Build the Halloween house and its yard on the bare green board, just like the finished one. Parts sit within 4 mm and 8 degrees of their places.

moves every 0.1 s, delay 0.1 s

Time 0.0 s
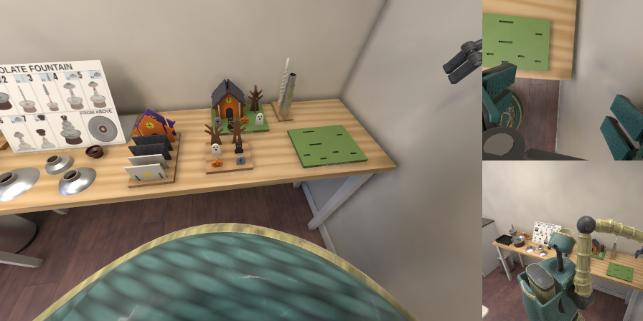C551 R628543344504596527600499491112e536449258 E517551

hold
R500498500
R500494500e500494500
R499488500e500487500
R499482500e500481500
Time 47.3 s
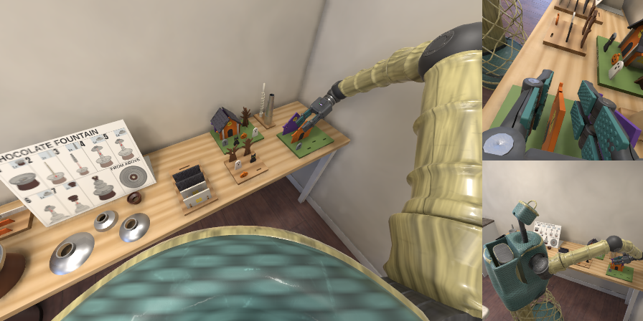C551 R577641422429558460451501587036e612535349 E499551

R499486500
R492480494501500499500
R480479484501500498500
R469482476501500497500
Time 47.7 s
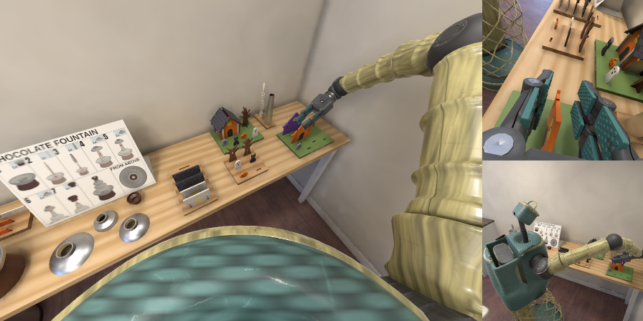C551 R575635420429559460451501587036e612531347 E499551

R462490471502500496500
R459497468503500495500
R459501467503499495500
R459502468503499495500
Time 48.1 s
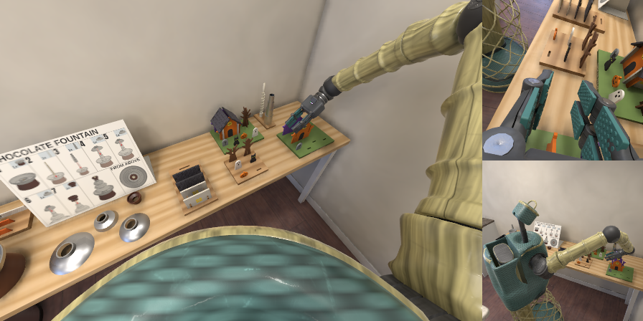C551 R559632407433564463452500587036e609515341 E499551

R458503468503500494500
R458504468503500494500
R459503467503500495500
R459503468503500495500
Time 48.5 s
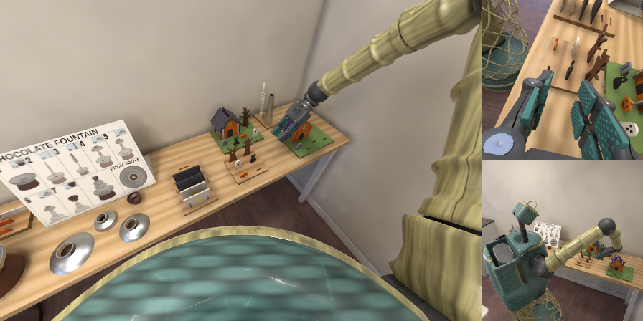C551 R541634393439571465451500587036e601503338 E499551

R460504468503500495500
R459504468503500495500
R459504468503500495500
R459504468503500494500
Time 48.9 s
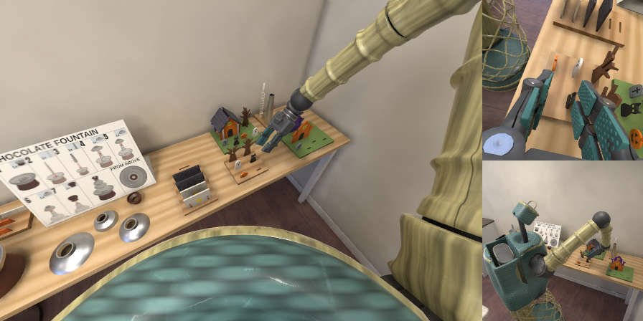C551 R523635379444577469451500587036e590494335 E499551

R460506468502500494500
R462508470502500496500
R465510472502499497500
R474512479
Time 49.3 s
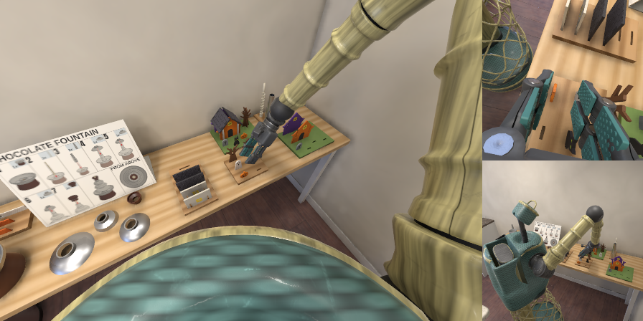C551 R506639366450582472451500587036e576488335 E499551

R485514488500500499500
R494512496
hold
hold
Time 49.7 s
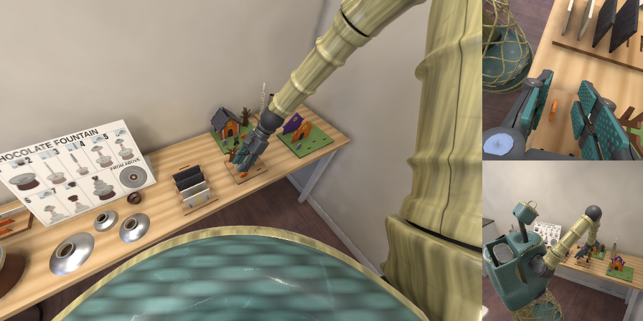C551 R500644361452583472451501587036e570490337 E499551

hold
hold
R500507500
R500514499
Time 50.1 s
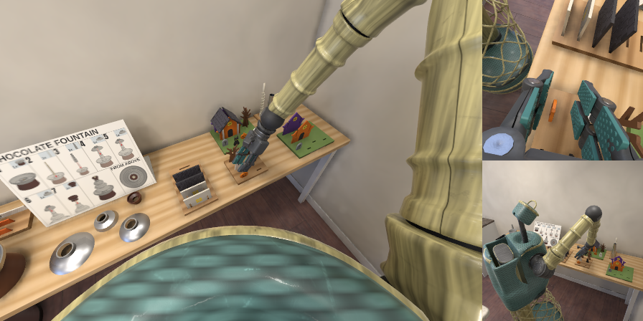C551 R500644361452583472451501587036e570490337 E499551

R501521499
R501524500
R500525500
R499522500
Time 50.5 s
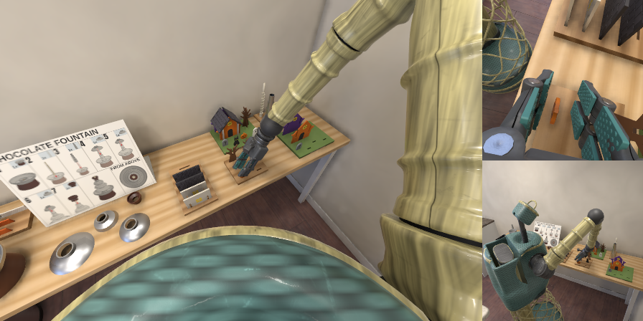C551 R500653361452583472451501587036e571497342 E499551

R500516500501500500500
R500511499
R500505499
hold
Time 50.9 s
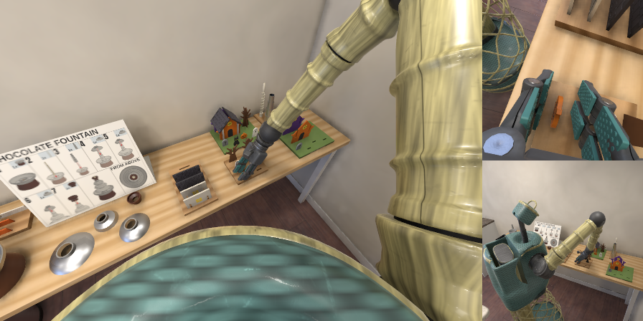C551 R500660361452583472451500587036e571503347 E499551

hold
R500500500500500500464
hold
hold
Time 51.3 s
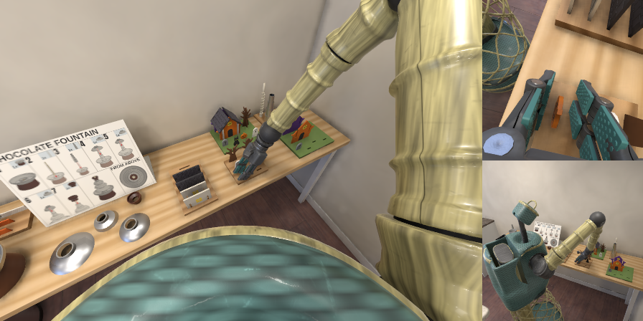C551 R500660361452583473451500587022e571504347 E499551

hold
R500498500
R500491500
R501482501
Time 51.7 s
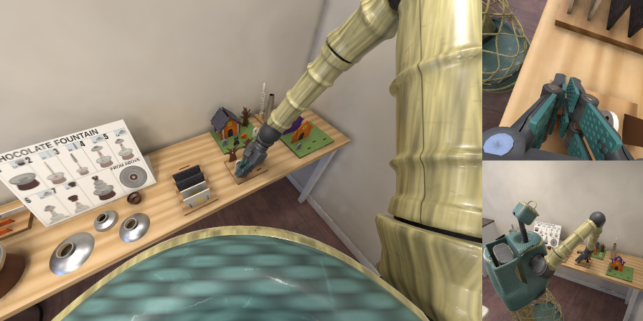C551 R500659361452583473451500587005e572503347 E499551

R507472504
R516466509
R529471517
R539480523
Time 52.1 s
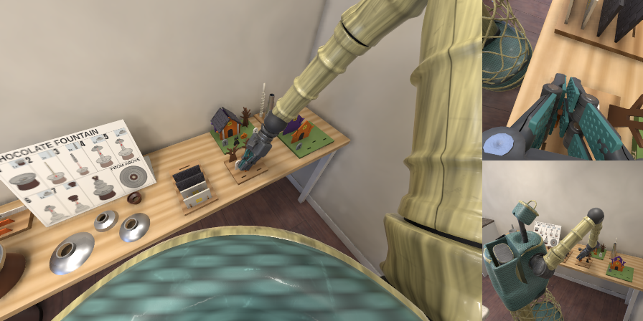C551 R505647364451583473451500587005e573494340 E499551

R543489526
R544494527
R544497526e522506498
R544499526
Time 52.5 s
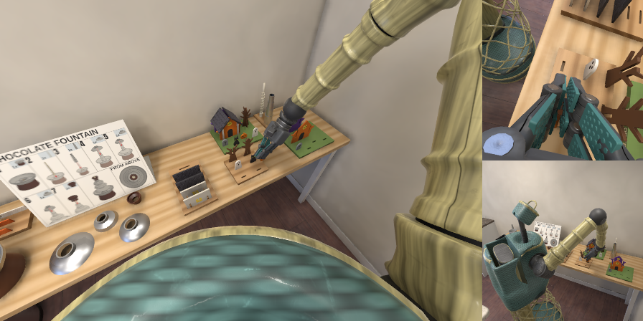C551 R524642375451583473451500587005e582491336 E499551

R545500527
R545500527
R544500527
R544500526
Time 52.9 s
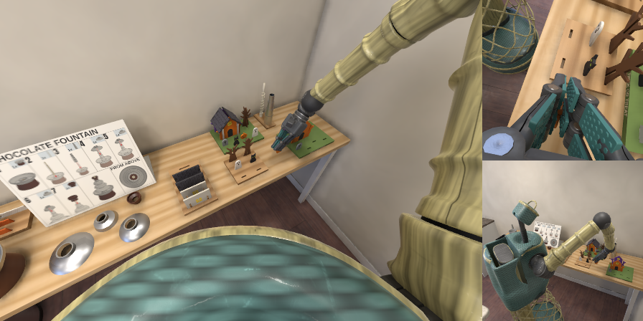C551 R544642387451583472451500587005e591495336 E499551

R544500526
R545500527
R544500527
R544500526
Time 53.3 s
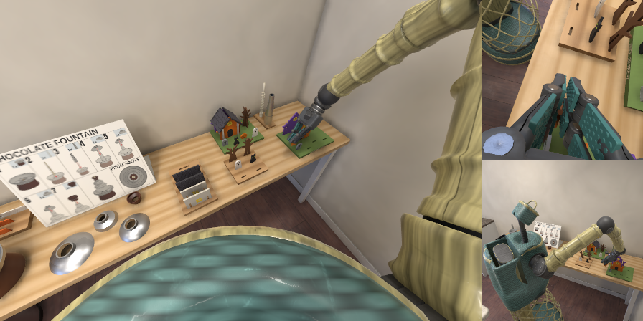C551 R564642399451583472451500587005e598501337 E499551

R544501526
R544502527
R544506526
R542510525
